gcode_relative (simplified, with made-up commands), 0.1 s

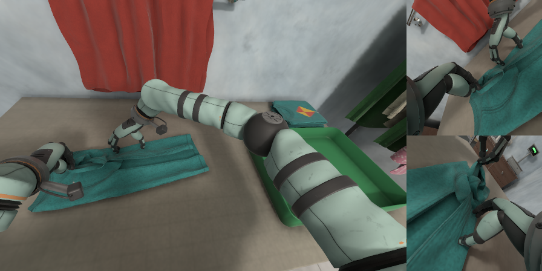R 657 27 736, 0 0 -100, 2 100 0, 61, tips 13 2 105, 18 77 105, 4 75 105. L 571 149 799, 26 0 -96, -96 0 -26, 0, tips 12 -49 98, 17 -37 100, 4 -41 97. Base. Head -21 24. Camera 282 -32 1160, 63 -32 -70, -32 -94 13

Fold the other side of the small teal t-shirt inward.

T1 G91 G1 X0.0 Y0.0 Z0.0 A0.0 B0.0 C0.0 S43.3
T1 M100 (thumb) 0.0 10.3 -1.0
T1 M100 (index) 0.0 -6.5 -1.1
T1 M100 (middle) 0.0 -4.2 -1.0
T2 G91 G1 X-3.6 Y0.1 Z-4.4 A0.0 B-0.9 C0.0 S80.6
